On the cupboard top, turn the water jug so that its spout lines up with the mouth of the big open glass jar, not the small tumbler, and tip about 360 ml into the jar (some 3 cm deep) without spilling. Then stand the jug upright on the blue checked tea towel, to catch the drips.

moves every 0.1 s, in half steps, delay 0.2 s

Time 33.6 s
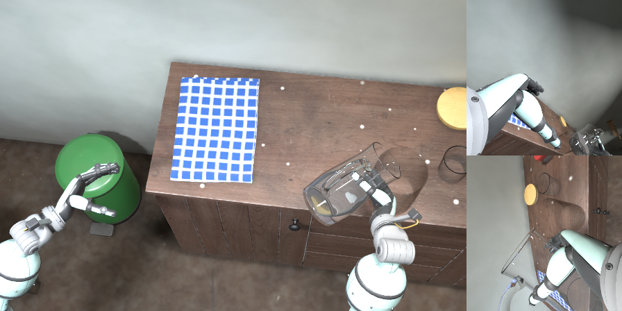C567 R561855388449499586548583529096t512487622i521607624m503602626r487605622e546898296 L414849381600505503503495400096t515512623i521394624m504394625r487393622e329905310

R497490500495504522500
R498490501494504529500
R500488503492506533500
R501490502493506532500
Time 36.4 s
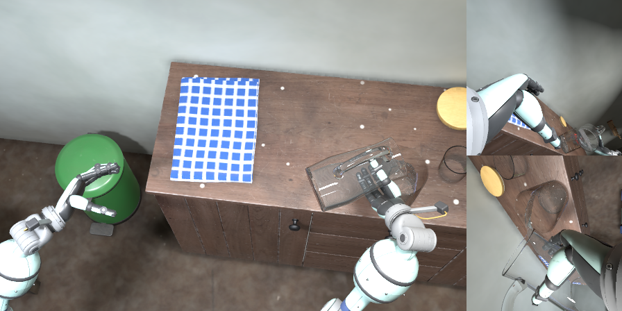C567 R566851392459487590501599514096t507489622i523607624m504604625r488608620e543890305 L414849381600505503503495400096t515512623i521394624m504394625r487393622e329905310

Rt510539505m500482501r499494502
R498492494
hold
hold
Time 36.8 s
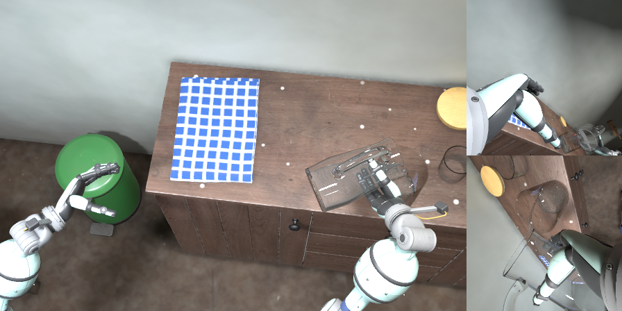C567 R566851392459488590501599514096t506490623i523607624m504605624r489610620e543890305 L414849381600505503503495400096t515512623i521394624m504394625r487393622e329905310

hold
R499490496498500507500t511538505
R499490496497500508500
R499490496497500508500
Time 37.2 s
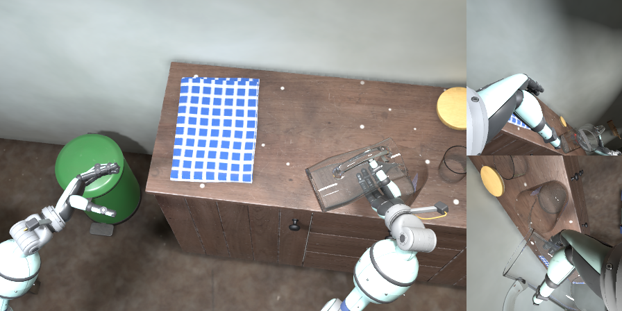C567 R566851392459488590501599514096t506490622i523607624m504605624r488610620e543889305 L414849381600505503503495400096t515512623i521394624m504394625r487393622e329905310

hold
R499492496t507539504r499495502
R499492496
hold
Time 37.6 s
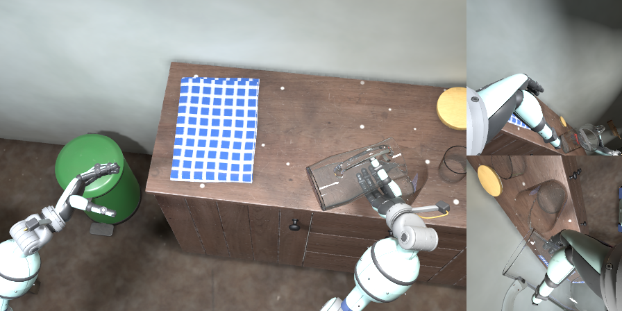C567 R566851392459488591499599513096t508490623i523608624m504605624r488609620e543889306 L414849381600505503503495400096t515512623i521394624m504394625r487393622e329905310

hold
hold
hold
hold
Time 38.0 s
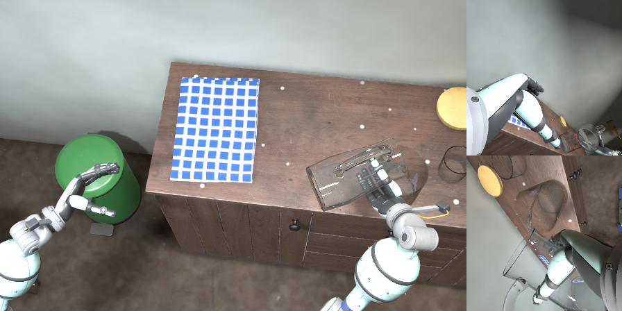C567 R566851392459488591499599513096t506491623i523608623m504606624r488610620e543888306 L414849381600505503503495400096t515512623i521394624m504394625r487393622e329905310

R496492495500500506500
R496494495500500503500
R492498494502500493500t510538504m500482501r499493502
R488504492505500485500
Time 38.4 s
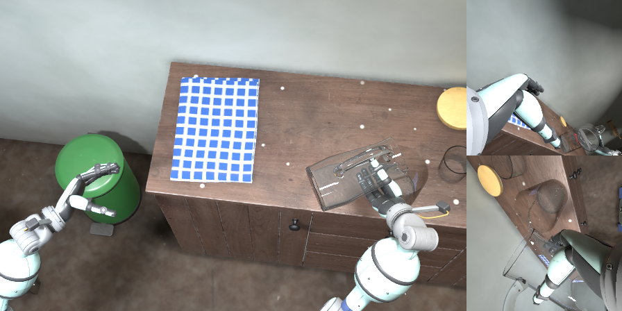C567 R566851392459487590499599513096t506491623i523608623m504605624r488610620e543889306 L414849381600505503503495400096t515512623i521394624m504394625r487393622e329905310

R485504492507500478500
R484502490509500474500
R487500490509500477500
R488500492507500481500
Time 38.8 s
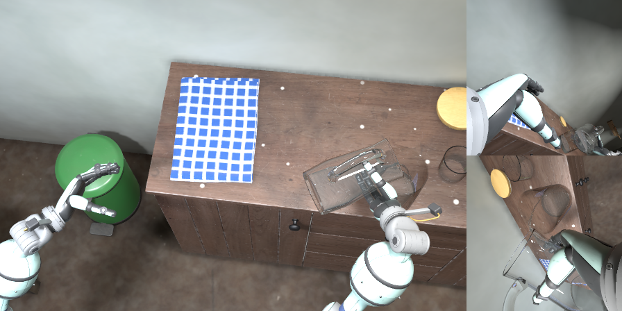C567 R563853391457490590517597519096t506491623i523608623m504605624r488610620e542894303 L414849381600505503503495400096t515512623i521394624m504394625r487393622e329905310

R492498494504500486500
R493496495503500492500
R496496495502500499500
hold
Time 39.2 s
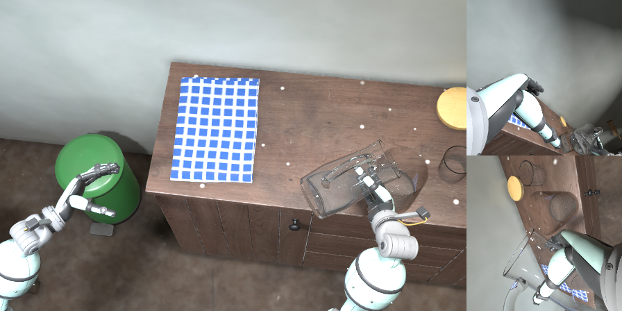C567 R562854391456492589530593523096t506491623i523608623m504605624r488610620e542897300 L414849381600505503503495400096t515512623i521394624m504394625r487393622e329905310

R498492494
hold
Rt511538504r499494502
hold
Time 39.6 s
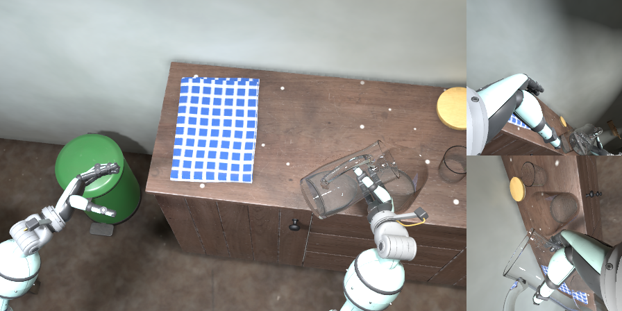C567 R562854391456491589530592524096t506491623i523608623m504605624r488610620e542898300 L414849381600505503503495400096t515512623i521394624m504394625r487393622e329905310

hold
hold
hold
hold
